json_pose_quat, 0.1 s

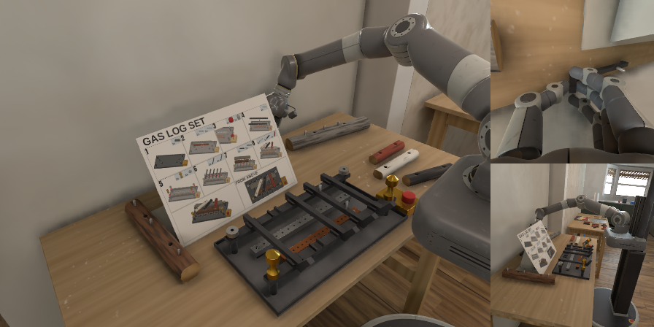R 795 -53 51, 15 48 -86, 10 86 50, 9, tips 0 -16 175, 30 4 175, 0 16 179, -30 3 176. Base. Camera -3 698 644, 64 -54 -54, -67 -74 -6
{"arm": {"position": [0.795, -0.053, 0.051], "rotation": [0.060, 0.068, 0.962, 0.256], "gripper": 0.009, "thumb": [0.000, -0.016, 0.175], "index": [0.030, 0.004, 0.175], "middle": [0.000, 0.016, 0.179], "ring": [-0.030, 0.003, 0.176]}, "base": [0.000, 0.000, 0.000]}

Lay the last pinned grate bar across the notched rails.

{"arm": {"position": [0.795, -0.052, 0.057], "rotation": [0.066, 0.066, 0.963, 0.255], "gripper": 0.000, "thumb": [0.000, -0.006, 0.171], "middle": [0.000, 0.005, 0.175], "ring": [-0.030, 0.004, 0.175]}}
